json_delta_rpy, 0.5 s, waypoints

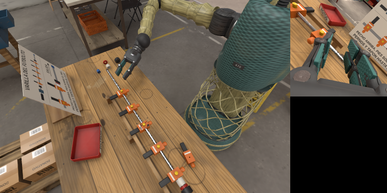R 692 -409 142, 90 22 -39, 32 -92 23, 36. Base. Camera 983 157 734, -38 -48 -79, -75 66 -4

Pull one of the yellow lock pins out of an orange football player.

{"arm": {"position": {"x": 38.3, "y": 66.2, "z": -4.7}, "rotation": {"roll": 20.9, "pitch": -17.6, "yaw": -20.6}}, "base": {"forward": 0.1, "left": 0.0, "turn_left": 0.0}}
